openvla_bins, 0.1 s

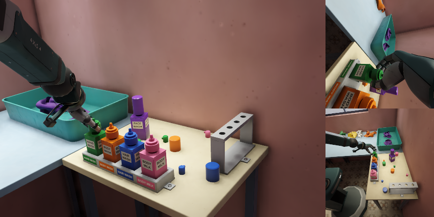R -208 50 904, 52 64 56, -54 -26 80, 39, tips 15 20 125, 24 74 125, 6 73 125. Base. Camera 1269, -7 -93 -35

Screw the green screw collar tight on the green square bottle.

128 128 128 129 128 127 103 128 128 128 128 128 128 128 128 128 128 128 128
